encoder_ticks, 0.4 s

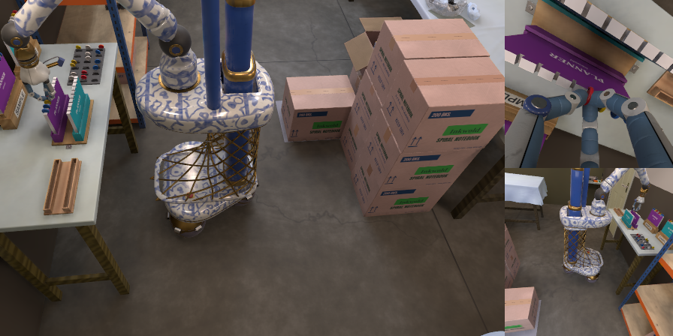R joints -3 30 11 100 -7 52 -72, 521 90 923, 0 -1 -100, 2 100 -1, 0, tips 0 -9 145, 5 4 145, -5 5 145. Torso joints 514. Base. Camera -18 1177 1915, -12 -58 -80, -99 12 6
2014,2387,2170,3182,1967,2635,1226,0,0,-9,145,5,4,145,-5,5,145,514,0,0,2048

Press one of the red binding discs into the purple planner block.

2011,2404,2167,3183,1962,2618,1230,39,0,20,124,-27,-16,112,28,-16,111,513,0,0,2048
